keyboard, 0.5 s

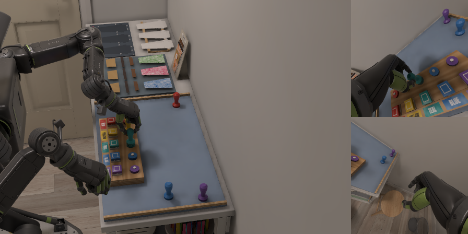R -211 1018 950, 0 100 0, 100 0 4, 27, tips 15 18 124, 15 76 126, 6 43 74, -10 40 66, -22 39 59. L -147 1139 1352, 3 100 2, -99 3 -16, 10, tips 15 -29 124, 16 -63 125, 7 -45 62, -11 -43 56, -22 -42 51. Base. Camera 2046, 1 62 78, 100 -1 0

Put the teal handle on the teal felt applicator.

R> x1 L> r1 z6 thumb -2 18 4 index -2 -18 5
